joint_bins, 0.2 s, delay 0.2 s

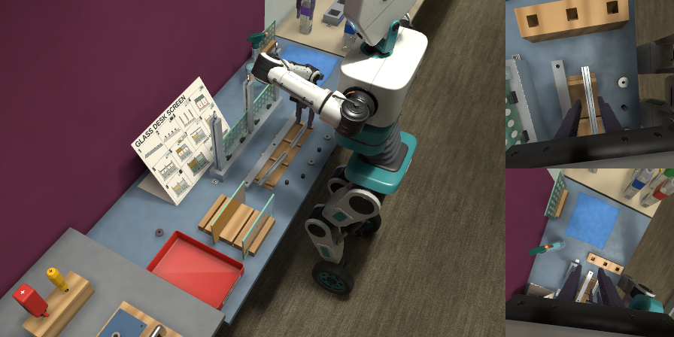R joints 120 53 -94 95 -70 108 -60, 439 -291 1118, 0 0 -100, -97 -25 0, 39. L joints 99 -5 -123 105 90 -56 17, 301 -45 788, 0 0 -100, -100 1 0, 40. Torso joints 353. Base. Camera -170 1227 2108, 31 -56 -77, -87 -48 -1

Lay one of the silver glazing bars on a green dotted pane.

129 127 128 127 128 129 128 77 124 126 123 124 125 132 129 79 126 128 128 128
